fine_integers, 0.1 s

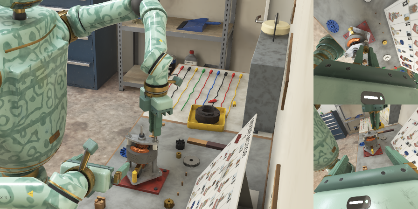R 433 -223 211, -4 95 -30, 100 4 0, 110. L 490 11 187, 0 0 -100, 74 -67 0, 15. Base. Camera 818 -995 823, -27 84 -46, 95 32 2
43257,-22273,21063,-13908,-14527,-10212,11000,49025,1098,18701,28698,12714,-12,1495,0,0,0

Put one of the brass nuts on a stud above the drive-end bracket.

43248,-22281,21064,-13907,-14528,-10213,11000,48995,1102,18665,28700,12698,-13,0,0,3,2
